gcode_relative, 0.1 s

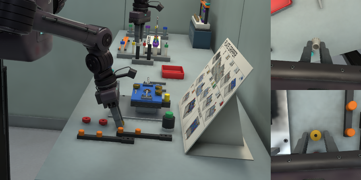R 461 -224 17, 34 5 -94, 15 -99 0, 36. L 441 304 183, 0 0 -100, -35 -94 0, 17. Base. Camera 653 -1411 525, -12 94 -32, 99 14 6

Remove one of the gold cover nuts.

T1 G91 G1 X0.0 Y0.0 Z0.7
T2 G91 G1 X0.0 Y0.0 Z0.0 A0.0 B0.0 C0.0 S0.0
